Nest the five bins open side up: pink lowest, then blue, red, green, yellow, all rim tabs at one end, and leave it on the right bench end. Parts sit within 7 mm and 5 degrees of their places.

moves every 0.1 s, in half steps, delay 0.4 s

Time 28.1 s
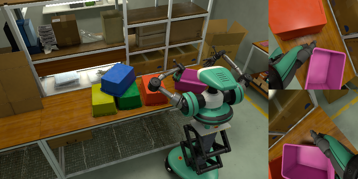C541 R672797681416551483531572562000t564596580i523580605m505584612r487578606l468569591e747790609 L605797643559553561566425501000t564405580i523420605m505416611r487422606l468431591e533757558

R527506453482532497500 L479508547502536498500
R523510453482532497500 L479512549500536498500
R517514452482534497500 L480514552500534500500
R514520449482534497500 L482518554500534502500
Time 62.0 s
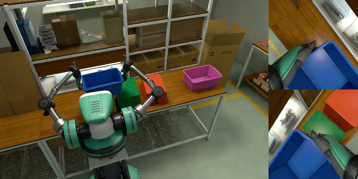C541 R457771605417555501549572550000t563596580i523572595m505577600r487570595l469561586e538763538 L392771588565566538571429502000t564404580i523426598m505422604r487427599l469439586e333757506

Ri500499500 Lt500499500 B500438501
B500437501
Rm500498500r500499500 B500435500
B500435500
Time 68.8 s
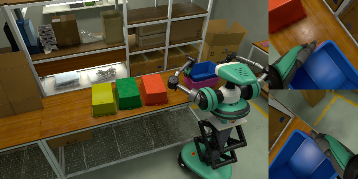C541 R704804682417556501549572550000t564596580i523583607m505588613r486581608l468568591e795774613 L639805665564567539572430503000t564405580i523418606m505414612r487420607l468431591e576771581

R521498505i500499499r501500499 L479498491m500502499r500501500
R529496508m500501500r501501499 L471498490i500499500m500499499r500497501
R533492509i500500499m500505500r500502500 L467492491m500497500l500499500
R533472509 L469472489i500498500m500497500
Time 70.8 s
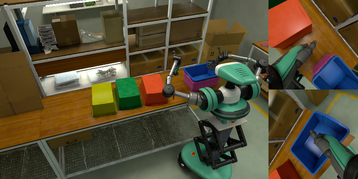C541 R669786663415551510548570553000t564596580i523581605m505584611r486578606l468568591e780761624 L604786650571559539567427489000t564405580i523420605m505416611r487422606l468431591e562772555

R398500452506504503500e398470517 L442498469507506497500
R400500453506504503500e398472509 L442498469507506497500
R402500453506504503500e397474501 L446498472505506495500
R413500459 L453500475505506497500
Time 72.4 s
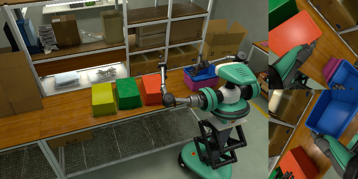C541 R620786640413546519548568556000t564596580i523581605m505584611r486578606l468568591e731746632 L577785635578550536560425474000t564405580i523420605m505416611r487422606l468431591e559777533

hold
B500502500
B500509500
B500519500
B500529499
B499538499
B499546499
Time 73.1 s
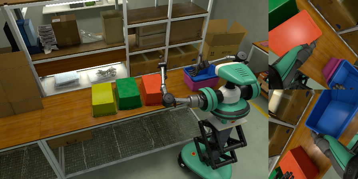C541 R620786640413546519548568556000t564596580i523581605m505584611r486578606l468568591e731746632 L577786635578550536560425474000t564405580i523420605m505416611r487422606l468431591e559777532

B499551499
B500554499
B499556499
B499556499
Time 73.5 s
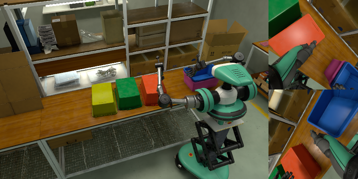C541 R611786637413546519548568556000t564596580i523581605m505584611r486578606l468568591e721746629 L567786632578551536561425474000t564405580i523420605m505416611r487422606l468431591e548777529

B499553499
B500548499
B500541499
B500532500
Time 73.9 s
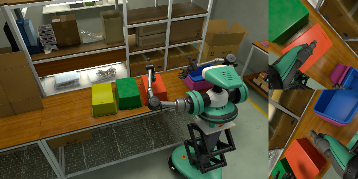C541 R590786631413546520548568555000t564596580i523581605m505584611r486578606l468568591e700746622 L546786626578550536560425474000t564405580i523420605m505416611r487422606l468431591e528777523

B499523500
B499512500
hold
hold
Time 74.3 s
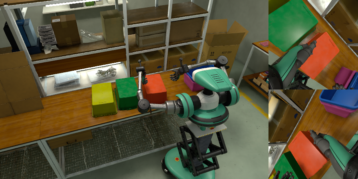C541 R571786624414546520549567555000t564596580i523581605m505584611r486578606l468568591e682746616 L527786620579550536560424474000t564405580i523420605m505416611r487422606l468431591e509777517

hold
hold
hold
hold
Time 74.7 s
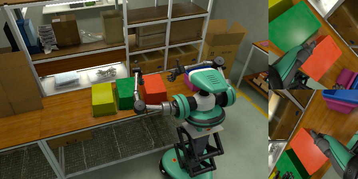C541 R565786622414546520549567555000t564596580i523581605m505584611r486578606l468568591e676746614 L521786617579550536560424474000t564405580i523420605m505416611r487422606l468431591e503777515

hold
hold
hold
hold
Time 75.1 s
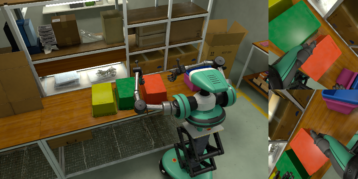C541 R566786623414546520549568555000t564596580i523581605m505584611r486578606l468568591e676746614 L522786618579550536560425474000t564405580i523420605m505416611r487422606l468431591e503777515

R496520497 L496522497
R496544497 L496544497
R496566497 L494566497
R498574498 L494572497
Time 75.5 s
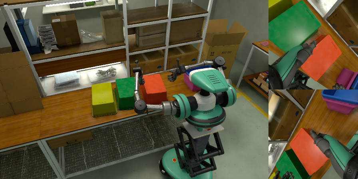C541 R566786623413546520549568555000t564596580i523581605m505584611r486578606l468568591e676746614 L522786618579550536560425474000t564405580i523420605m505416611r487422606l468431591e503777515

R500576498 L498576498
R504572499 L503572496
R518564505500498500500 L515564496504496501500
R533558511500494500500e529520510 L527556494508492501500
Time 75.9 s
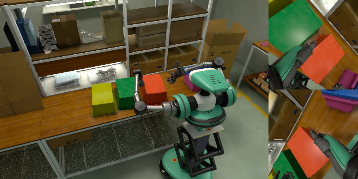C541 R565794622413546520549568555000t564596580i523581605m505584611r486578606l468568591e675749615 L521793618579550536560425474000t564405580i523420605m505416611r487422606l468431591e503779513

R546550517500490500500 L540552492510490503500
R550548518500488500500 L544550490512488504500
R546556515500490500500 L538556491508490501500
R534560513500492500500 L525560494504492501500
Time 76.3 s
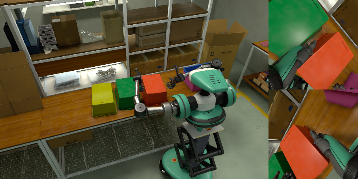C541 R566807622413546520549567556000t564596580i523581605m505584611r486578606l468568591e674755618 L521807617579550536560425474000t564405580i523420605m505416611r487422606l468431591e504781508

R525560510498494500500 L515560496502494500500
R519552509500496498500 L509552495500494500500
R512530504 L505532497
R504512499500500500500
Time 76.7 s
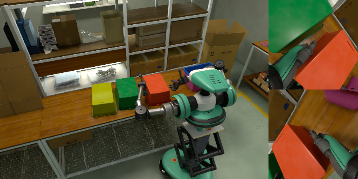C541 R575819626412546513544567559000t564596580i523581605m505584611r486578606l468568591e684760620 L530819616575548546563428473000t564405580i523420605m505416611r487422606l468431591e505781501

R500500498
hold
hold
hold
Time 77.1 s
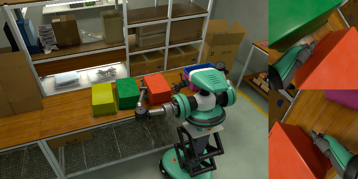C541 R579830627412546510542567561000t564596580i523581605m505584611r486578606l468568591e688766621 L532829615573548549564428475000t564405580i523420605m505416611r487422606l468431591e505782500

R500496502
hold
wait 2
R484500496500498502500e484494500 L504500503502502498500
R467500491499496504500 L507498505503504494500m499500501
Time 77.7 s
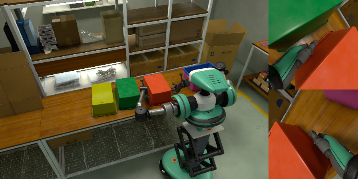C541 R579830627412546510542568560000t564596580i523581605m505584611r486578606l468568591e688766621 L532829615573548549564428475000t564405580i523420605m505416611r487422606l468431591e505782500

R459496490499496506500 L508496503503504492500
R465486491499496506500 L506486501505504495500
R475454488501494508500 L507458495509506495500
R486422484505494509500m500498501 L512424490515506494500m501504501
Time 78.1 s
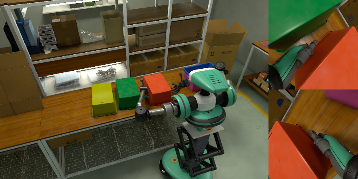C541 R577830627411545509541568561000t564596580i523581605m505584611r486578606l468568591e687765621 L532829616574547548564427474000t564405580i523420605m505416611r487422606l468431591e505782501

R491396480508496511500m500496502r501497500 L512400486521508493500m501507501
R491386476508498511500m500495502e515450484 L513390484523510493500
R490382474508502511500m501493501r501496501e507446481 L510386487525514494500m501509500
R490384472509504509500m501492501e503444478 L509386493527518496500m501510500
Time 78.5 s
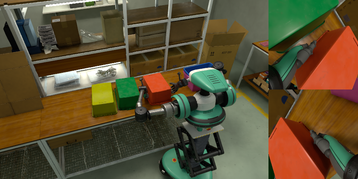C541 R572824625410543507538569562000t564596580i523581605m505588610r486581605l468568591e684765621 L531824615576543548561427469000t564405580i523420605m504410611r487421605l468431591e505781499

R491384468509510509500m501491501 L509388497529522496500m501511500
R489384464508516511500m500492500 L508390501529526498500m500510500
R488390460506520511500m500492500r499499502 L508396503525530498500m500510501r500500502
R486400459503522509500m500492500 L509404509521532497500
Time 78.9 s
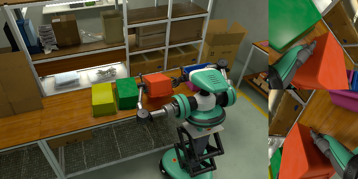C541 R573802622408538510535567566000t564596580i523581605m505588611r487579605l468568591e687755618 L531802612580535549558432454000t564405580i523420605m505411611r487422605l468431591e508779492

R483432463493526507500m500492500r499500502 L508434515505534495500
R482464469483530508500r500501502 L511466522490536497500m501508501
R482488473476532509500 L514488526480536497500
R481498477476530509500m500493501r500502502e454486485 L516496527476536498500e490488596
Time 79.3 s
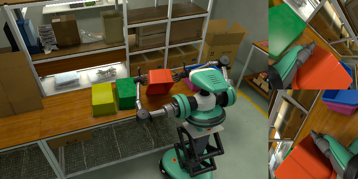C541 R573782616409534522540565565000t564596580i523581605m505586611r487577605l468568591e685744612 L530782611586529543551442437000t564405580i523420605m505415610r487422605l468431591e507779493

R481500477476530511500r500502502 L519500525476534500500m500506502
R481500479476530511500m500494502 L521498523475534502500
R481502479476530513500 L525502522473534502500m500503503
R480504483478530513500 L525500522475532504500
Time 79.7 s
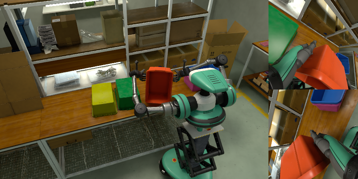C541 R572774610414536537551571549000t564596580i523581605m505584610r487577605l468568591e677738608 L528774614593530522536439429000t564405580i523420605m505417610r487422606l468431591e504779508

R482502487482526513500m500496503 L526502518479530505500m500502504
R483500491486522512500 L525500512483524504500m500502504r500502500
R486500496492512511500m500496504 L524500504490514501500m500501504r500502499
Rr500498500 Lm500501504
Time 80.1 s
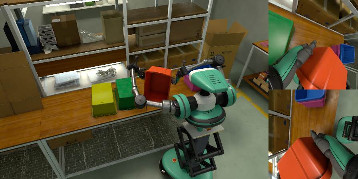C541 R571774606422540548556579525000t564596580i523581605m505583609r486580607l468568591e669736606 L529774618594535496524428435000t564405580i523420605m505419609r487420607l468431591e504775527

Rm500496504
Rr501498499 Lm500503504r500503500
Rm500496504r501498499
hold
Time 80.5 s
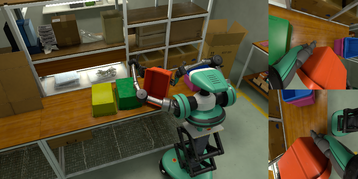C541 R570775602427542554554584507000t564596580i523581605m505584610r487580607l468568591e665736605 L530775622590538479518422440000t564405580i523420605m505416610r487420606l468431591e508772540

Lm500505503
Rm501494503r500499499 Lr500503500
R491498509m501493502 L517500494m500506503
R494514515505502505500r499499499 L520514501r500503500
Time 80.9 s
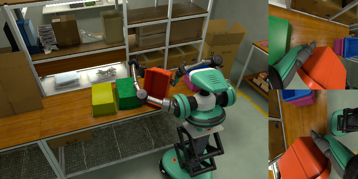C541 R570775602427542554554584507000t564596580i523581605m505586611r487578606l468568591e665736605 L530775622590538479518423440000t564405580i523420605m505414611r487421606l468431591e508772540

R496532526510502501500m500492502r499500500 L527534512m500507502
R506550543514500500500m500491502 L536552532
R515556561518500499500 L547558549501504494500
R528544581518500499500m500490502r500500501 L558546569505504491500m501507502r500503500
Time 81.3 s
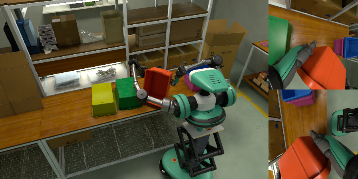C541 R570775602427543554554584507000t564596580i523581605m505587612r487578605l468568591e665736605 L530775622590538479519423439000t564405580i523420605m504414612r487421606l468431591e508772540

R535524594516500498500m500490501 L567528583510502489500m501508502
R539518603517500496500m499496504r500501501 L572524588514500490500r500501500
R537524605517500496500m499499505r500501500 L572530588518498489500m500501505r500499501e525514546
R534534598517502496500 L569542581524498487500
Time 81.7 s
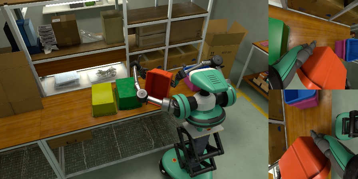C541 R573784609429541557557581513000t564596580i523581605m505587611r487578605l468568591e667739607 L533784628590538479518423439000t564405580i523420605m504414611r487422606l468431591e509775544

R531546590517502496500m499501506 L566554574528498486500m500498506r500498501
R521562576517504496500m499503507e510520512 L559572563528500486500m499497506
R513574561517508496500m500502507 L555584553526502486500m499498506r500498500
R505586537514512498500m500500506 L549594536522508487500
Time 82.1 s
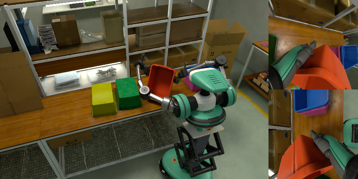C541 R584790629431538562562576522000t564596580i523581605m505578607r487578606l468568591e677742611 L545789649592536485515431429000t564405580i523420605m505421608r487424605l468431591e514777555

R500594516510514499500 L546602519516514488500m500505503
R494598497508514503500m501492503 L542604504507518491500m501508502
R492596487505514505500m501490503 L537600493503520494500m501509502
R488582484503512505500i500499500m501488502 L534584489499518496500i500503500m501510501
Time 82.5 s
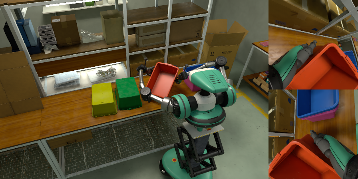C541 R591803643436536568567570526000t564596580i523581605m504589612r487579606l468568591e681745613 L552804662594533492512447416000t564405580i523419605m504411612r487422606l468431591e518785560

R487562490503508505500m500487502 L530568488499516496500m501512501
R488534496503504505500m500485501 L528540488m501513500
Ri500499500m500484500 L524518489498510498500i500503500m501513500
Rm499486499 L524510489m499512501
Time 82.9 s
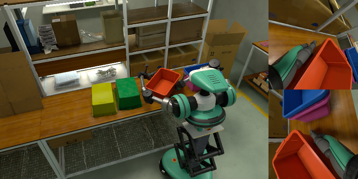C541 R592821641444534575570568521000t564596580i523581605m505593614r487579606l468568591e671754617 L555821664594531487504452413000t564405580i523418605m504409613r487421606l468431591e523796565

Rm499486499 Lm499511501
Rm499487499
Li501499500
Rm500490502
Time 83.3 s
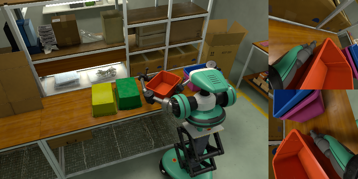C541 R592830639448534578572568517000t564596580i523580605m505587612r487579606l468568591e666759617 L557830664594530483500452412000t564405580i523421605m506415611r487421606l468431591e526799567

Lm499507503
Rm501493504 Li500499500
Rm501495504 Lm499506504
R493492507499500504500m501496505 L515502492496502499500
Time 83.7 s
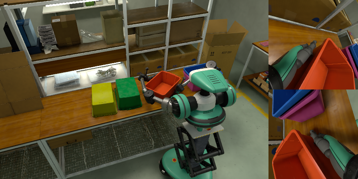C541 R592830639448535578571568517000t564596580i523580605m504581608r487579606l468568591e666759617 L557830664594530483499452412000t564405580i523421605m505417610r487421606l468431591e526799567

R500488498493502505500m500497505e512490500 L505498495497496506500e495502495
R510482487483504506500m500498506 L488492498498488512500m500505504e473484478
R520478473475508504500m500499504 L469486504499480518500
R531468468471502502500m500502501 L451472501493474521500m501500500
R534442477473490502500m500505498 L445442492487472518500m500495498
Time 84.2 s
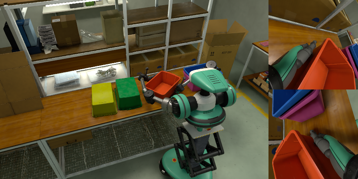C541 R592830638448534578571568518000t564596580i523580605m505580608r487579606l468568591e666759617 L557830664594531483500452412000t564405580i524420605m504417610r487421606l468431591e526799567

R534424491477480505500m500505497e596470492 L443420477480472515500m500494497
R533412499479472505500e603472485 L444410465474474510500
R527414508483468504500e598480482 L446412458473474506500
R524424516488466502500m500501499 L449422452473472504500
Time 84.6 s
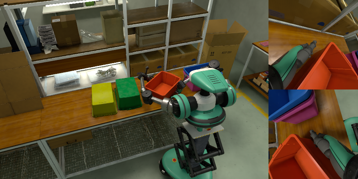C541 R596826634450546573570571503000t564596580i523580605m505579615r487579606l468568591e673757618 L551827665591541494516451414000t564405580i524420605m504422614r487421606l468431591e520794562

R519438523491464503500 L453436447475470502500
R516452527498462502500 L460452443480468501500
R514464530502460502500 L466464440484466500500
R509474534506460501500 L473472437486466500500
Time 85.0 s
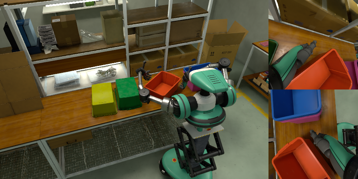C541 R602810632437554556567574504000t564596580i523580605m505584612r487579606l468568591e693752616 L540811659588547505536441428000t564405580i524420605m504416611r487421606l468431591e513783554

R507478537506462503500 L477478436486466498500
R503480537506462503500 L481480437486466498500
R500484540506462503500 L485484437488464496500
R499488544506460503500 L489486438488464496500
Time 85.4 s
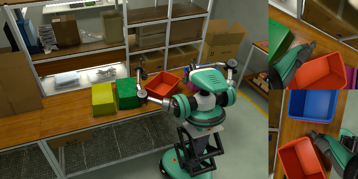C541 R604801636426555538564575517000t564596580i523580605m505584611r487579606l468568591e706754613 L532801650586549516549432445000t564405580i524420605m504416611r487421606l468431591e508777542

R499494548504462503500 L491494438486464496500
R498498552504462503500 L497498441486464496500
R496504556504462503500e491516509 L501504441486464496500
R493508558502462502500 L507508442488464496500
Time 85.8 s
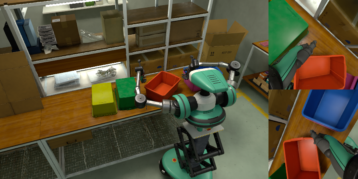C541 R605796643417553518556575536000t564596580i523580605m505584611r487579606l468568591e713758612 L527796638580550532559427465000t564405580i524420605m504416611r487421606l468431591e504776528

R489512559502464500500 L511512443489464494500
R485518558500464500500 L514514445489464494500
R479526558502464498500 L520522448488464496500
R474536555502464498500 L526534449488464498500
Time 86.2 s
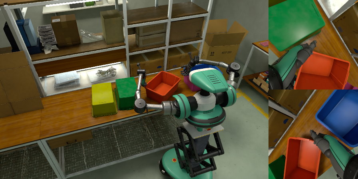C541 R604796653414551493540575553000t564596580i523580605m505584611r487579606l468568591e714763613 L526796624570551550563423491000t564405580i524420605m504416611r487421606l468431591e503777516

R469550548504468499500 L533550456488464500500
R466566539505472497500 L536566465489466504500
R465570529505476497500 L536570473489470506500
R469564520505482497500 L531562480491476505500
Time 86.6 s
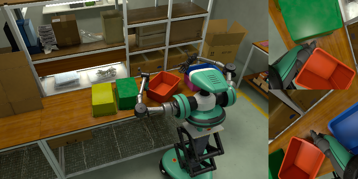C541 R601799664419551471525575561000t564596580i523580605m505584611r487579606l468568591e706767618 L528799613557553563560421513000t564405580i524420605m504416611r487421606l468431591e504778506

R478546511505488497500 L522544489493484503500
L511522496
hold
hold
